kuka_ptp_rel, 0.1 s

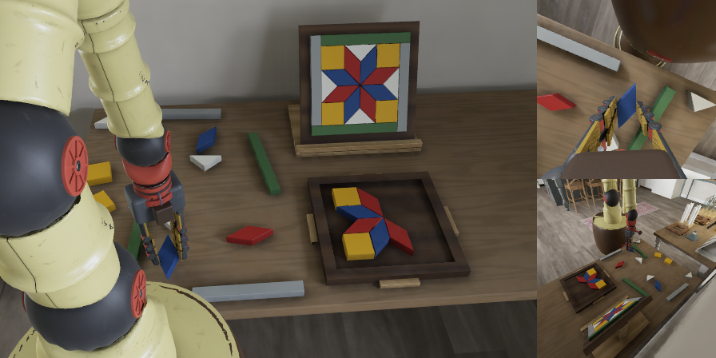R joints 6 -7 47 125 0 15 149, 326 -32 68, 0 0 -100, -41 91 0, 38. Torso joints 237. Base. Camera -317 -177 870, 72 -6 -70, -8 -100 0

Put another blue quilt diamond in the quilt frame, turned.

PTP_REL {A1 2.75, A2 0.03, A3 -0.61, A4 -0.36, A5 -0.01, A6 0.88, A7 -4.85}
GRIP(32.2)
